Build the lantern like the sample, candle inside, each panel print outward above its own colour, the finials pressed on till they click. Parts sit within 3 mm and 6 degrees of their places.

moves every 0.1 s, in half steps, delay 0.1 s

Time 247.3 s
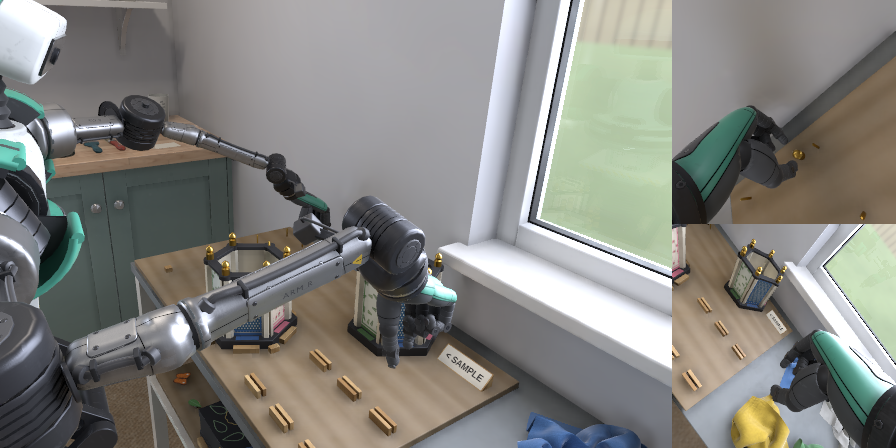C523 R524601388500600500553500585016t515525624i515569625m507543574r490540566l479539560e445565321 L491644575500600500413500451016t515475624i515432625m507457574r490460566l479461560e394567541

L500532500t500497500i500504500
L500536500498500499500
L501528498t500497500i500504500
L500516500500500500500t500497500i500504500
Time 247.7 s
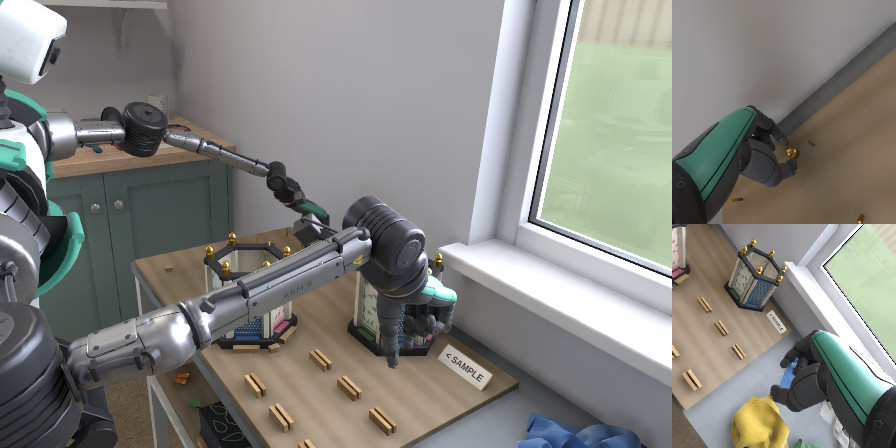C523 R524601388500600500553500585016t515525624i515569625m507543574r490540566l479539560e446565321 L492651575500600499413500451011t515472624i515435625m507457574r490460566l479461560e396571540

Li500504500
Lt500497500i500504500
L500498500t500497500i500504500
Li501505500
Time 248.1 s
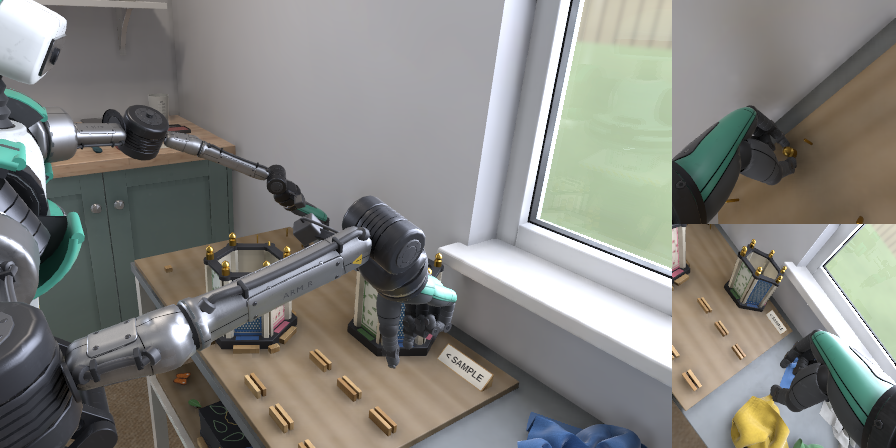C523 R524601388500600500553500585016t515525624i515569625m507543574r490540566l479539560e445565321 L492652575500600500413500451006t515469624i516440625m507457574r490460566l479461560e396572539

Lt500497500i501505500
Lt500501500i500501500
Lt500495499i500506498l500499499
Lt501489496i502511495m500500497r500500497l500500497
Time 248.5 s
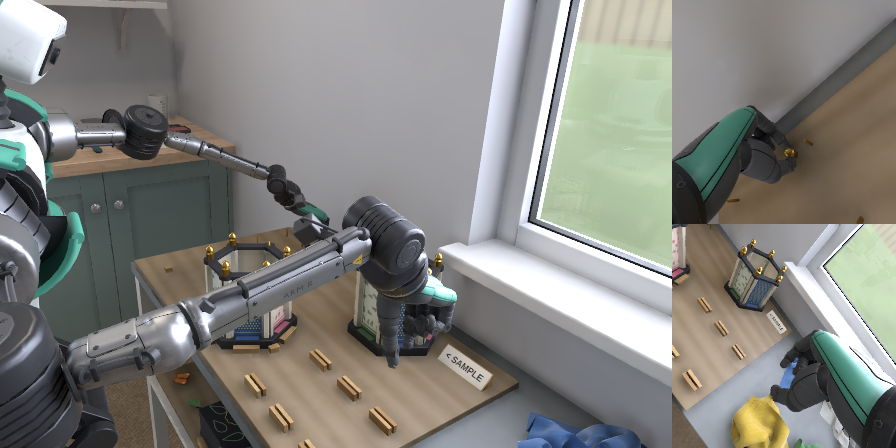C523 R524601388500600500553500585016t515525624i515569625m507543574r490540566l479539560e445565321 L492651575500600500413500451005t515469624i516442626m507457574r490460566l479461560e396572539

Lt502484495i503514494l501500497
Lm500500497r500500497l501500497
L500498500i502513495m500500497r500500497l501499497
L501494498m500500497r500500497
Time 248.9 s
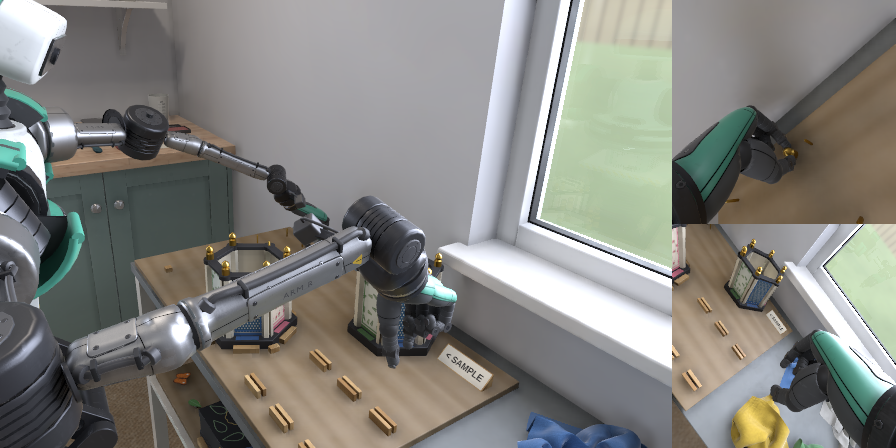C523 R524601388500600500553500585016t515525624i515569625m507543574r490540566l479539560e445565321 L492652575500600500413500451002t515467623i517444625m507456571r490460563l479461557e396572539

L498482493m500500497r500500497l500500498
L494468484m500500497r500500497l500500498
L487456465
L481448444m500500497r499499498l500499498
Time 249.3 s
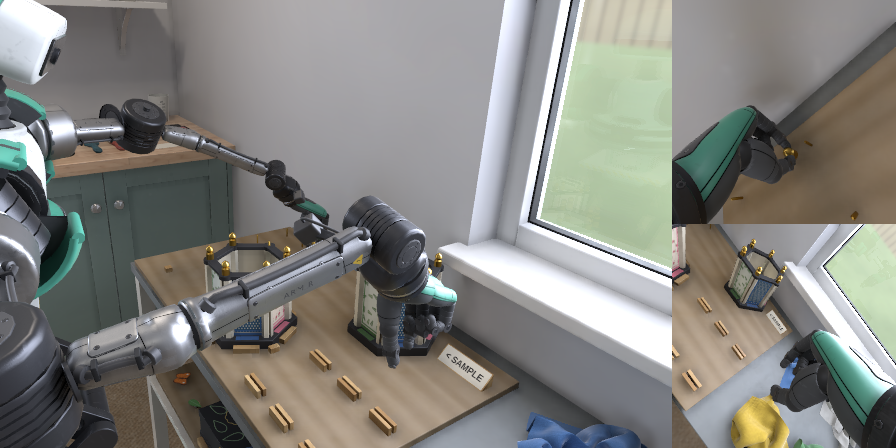C523 R524601388500600500553500585016t515525624i515569625m507543574r490540566l479539560e446565321 L491647573500600500413500451002t515467624i517444625m507456567r491460559l479460554e394569541

L477442427e460452524
L474442416e463454519
L472444409m500499498r500499499l500499499
L470446408
